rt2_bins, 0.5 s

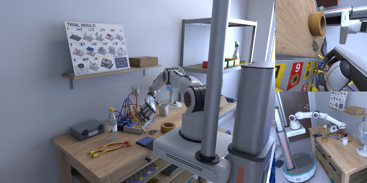R 613 -212 64, 34 68 -65, -91 41 -4, 0, tips 23 53 155, 28 81 159, 9 64 89, -14 62 79, -32 60 72. Base. Camera -328 838 641, 65 -71 -25, -74 -67 0

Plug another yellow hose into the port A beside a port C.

0 125 121 127 129 127 128 255 130 134 124 130 123 123 128 128 128 128 128 128 128 128 128 128 128 128
